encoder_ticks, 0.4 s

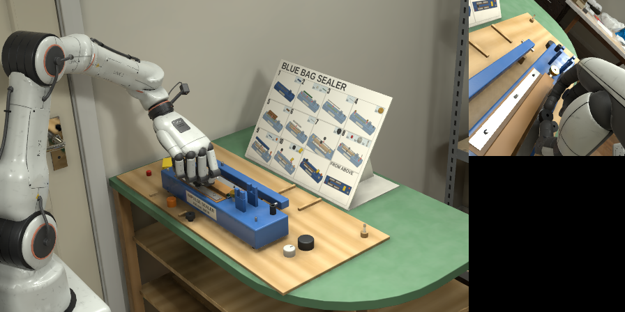R joints -28 15 106 -64 91 97, 548 99 80, 1 -2 -100, 14 -99 2, 7, tips 21 46 154, 28 85 157, 9 63 98, -14 59 88, -31 58 79. Torso joints 457. Base. Camera -321 -1293 960, 52 73 -44, 80 -60 -5
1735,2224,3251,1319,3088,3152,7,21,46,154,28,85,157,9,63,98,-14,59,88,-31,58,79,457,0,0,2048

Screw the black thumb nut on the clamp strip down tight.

1735,2225,3250,1319,3089,3152,13,26,41,154,24,90,156,9,63,99,-14,59,87,-30,58,79,457,0,0,2048
